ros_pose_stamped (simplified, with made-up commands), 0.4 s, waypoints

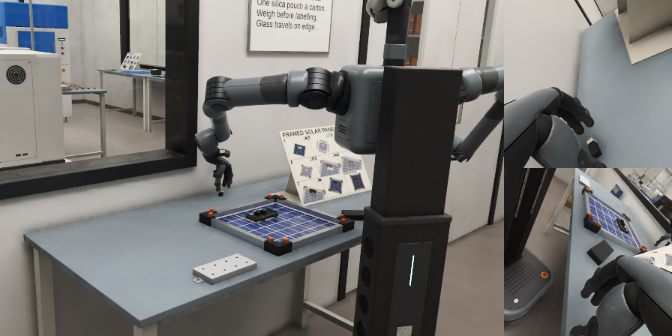R 298 -294 74, 0 0 -100, -9 100 0, 39, tips 17 19 124, 26 75 125, 6 74 125, -13 40 66. L 586 392 48, -1 -1 -100, -78 62 0, 49, tips 17 -14 124, 27 -80 124, 6 -80 125, -13 -40 67. Base. Camera -1377 763 620, 94 -23 -24, -23 -97 4
right_pose: {position: {x: 0.2976, y: -0.2941, z: 0.0743}, orientation: {x: -0.045, y: 0.999, z: -0.001, w: 0.001}}
right_gripper: {position: 0.0392}
right_thumb: {thumb_x: 0.0172, thumb_y: 0.0187, thumb_z: 0.1239}
right_index: {index_x: 0.0260, index_y: 0.0746, index_z: 0.1253}
right_middle: {middle_x: 0.0056, middle_y: 0.0743, middle_z: 0.1247}
right_ring: {ring_x: -0.0131, ring_y: 0.0400, ring_z: 0.0664}
left_pose: {position: {x: 0.5859, y: 0.3920, z: 0.0485}, orientation: {x: 0.435, y: -0.900, z: 0.001, w: 0.005}}
left_gripper: {position: 0.0495}
left_thumb: {thumb_x: 0.0168, thumb_y: -0.0139, thumb_z: 0.1239}
left_index: {index_x: 0.0265, index_y: -0.0797, index_z: 0.1244}
left_middle: {middle_x: 0.0056, middle_y: -0.0799, middle_z: 0.1248}
left_ring: {ring_x: -0.0131, ring_y: -0.0405, ring_z: 0.0667}
base: {forward: 0.0000, left: 0.0000, turn_left: 0.000}

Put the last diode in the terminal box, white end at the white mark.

right_pose: {position: {x: 0.2975, y: -0.2940, z: 0.0745}, orientation: {x: -0.045, y: 0.999, z: -0.001, w: 0.001}}
right_gripper: {position: 0.0393}
right_thumb: {thumb_x: 0.0171, thumb_y: 0.0189, thumb_z: 0.1239}
right_index: {index_x: 0.0259, index_y: 0.0747, index_z: 0.1253}
right_middle: {middle_x: 0.0056, middle_y: 0.0744, middle_z: 0.1246}
right_ring: {ring_x: -0.0132, ring_y: 0.0400, ring_z: 0.0665}
left_pose: {position: {x: 0.5943, y: 0.3945, z: 0.0433}, orientation: {x: 0.446, y: -0.895, z: 0.000, w: 0.002}}
left_gripper: {position: 0.0494}
left_thumb: {thumb_x: 0.0166, thumb_y: -0.0135, thumb_z: 0.1239}
left_index: {index_x: 0.0268, index_y: -0.0798, index_z: 0.1244}
left_ring: {ring_x: -0.0133, ring_y: -0.0406, ring_z: 0.0661}
base: {forward: 0.0001, left: 0.0000, turn_left: 0.000}
